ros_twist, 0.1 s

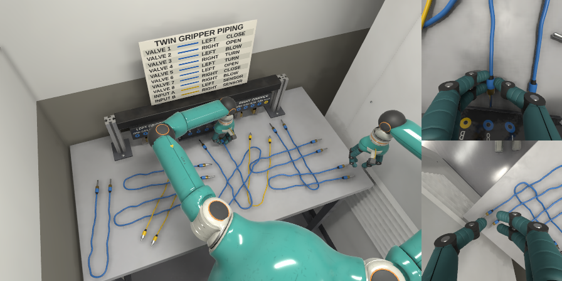R 498 -186 208, 0 -3 -100, 1 100 -3, 15, tips 0 -17 146, 12 15 146, -12 15 146. L 529 346 30, -1 2 -100, -73 68 2, 6, tips 0 11 145, 12 -11 146, -12 -14 147. Base. Camera -222 146 1128, 55 19 -82, 35 -94 2

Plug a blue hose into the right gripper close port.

right_twist: {linear: {x: 0.000, y: 0.000, z: 0.000}, angular: {x: 0.00, y: 0.00, z: 0.00}}
right_gripper: {position: 0.015}
right_thumb: {thumb_x: 0.000, thumb_y: 0.000, thumb_z: 0.000}
right_index: {index_x: 0.000, index_y: 0.000, index_z: 0.000}
right_middle: {middle_x: 0.000, middle_y: 0.000, middle_z: 0.000}
left_twist: {linear: {x: 0.016, y: -0.131, z: 0.143}, angular: {x: 0.01, y: 0.03, z: -0.12}}
left_gripper: {position: 0.000}
left_thumb: {thumb_x: 0.000, thumb_y: 0.000, thumb_z: 0.000}
left_index: {index_x: 0.000, index_y: 0.000, index_z: 0.000}
left_middle: {middle_x: 0.000, middle_y: 0.000, middle_z: 0.000}
cmd_vel: {linear: {x: 0.000, y: 0.000}, angular: {z: 0.00}}
